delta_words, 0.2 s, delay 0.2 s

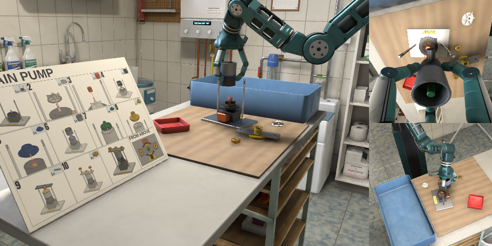R 150 190 1198, 0 100 0, 31 0 -95, 51, tips 0 -32 152, 30 17 152, -30 17 152. Base. Camera 371, 1 29 96, 100 -2 0

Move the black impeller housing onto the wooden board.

R left 37 down 64 near 62 close 15t500517494i480488492m522487491 B500500500
